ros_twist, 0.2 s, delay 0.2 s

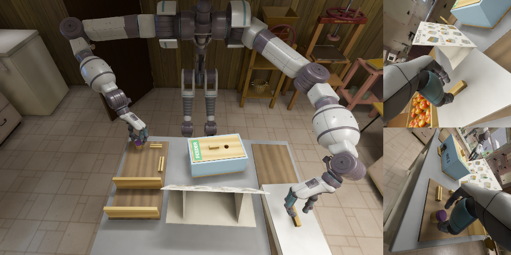R 515 -369 72, 31 -14 -94, 42 91 0, 21, tips 29 25 154, 30 91 155, 8 42 102. L 924 363 124, 36 2 -93, -4 100 0, 34, tips 21 -31 153, 30 -85 154, 6 -85 154. Base. Camera 1238 -71 954, -68 0 -73, 1 100 0

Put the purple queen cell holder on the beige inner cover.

right_twist: {linear: {x: 0.000, y: 0.000, z: 0.000}, angular: {x: 0.00, y: 0.00, z: 0.00}}
right_gripper: {position: 0.021}
right_thumb: {thumb_x: 0.000, thumb_y: 0.000, thumb_z: 0.000}
right_index: {index_x: 0.000, index_y: 0.000, index_z: 0.000}
right_middle: {middle_x: 0.000, middle_y: 0.000, middle_z: 0.000}
left_twist: {linear: {x: 0.000, y: 0.000, z: 0.000}, angular: {x: 0.00, y: 0.00, z: 0.00}}
left_gripper: {position: 0.034}
left_thumb: {thumb_x: 0.000, thumb_y: 0.000, thumb_z: 0.000}
left_index: {index_x: 0.000, index_y: 0.000, index_z: 0.000}
left_middle: {middle_x: 0.000, middle_y: 0.000, middle_z: 0.000}
cmd_vel: {linear: {x: 0.000, y: 0.000}, angular: {z: 0.00}}
